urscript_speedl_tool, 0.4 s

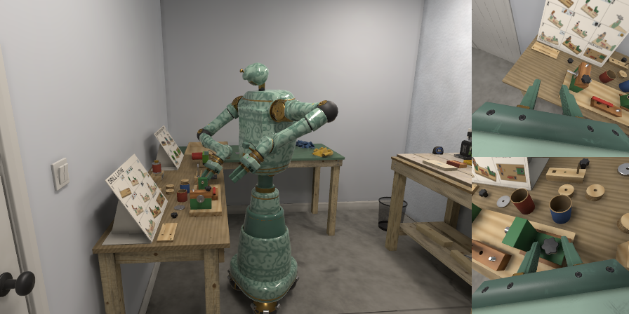R -189 555 1665, -58 71 -40, -56 1 83, 42. L -14 416 1273, -74 64 -21, -27 -1 96, 40. Base. Camera 619, 0 24 97, 100 1 0

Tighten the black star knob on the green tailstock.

speedl(in_tool([0.020, 0.000, -0.043, 0.01, -0.07, -0.05]), a=5) # right
rq_move(157) # right
speedl(in_tool([0.000, 0.000, 0.000, 0.00, 0.00, 0.00]), a=5) # left
rq_move(163) # left
set_base([0.000, 0.000, 0.000])
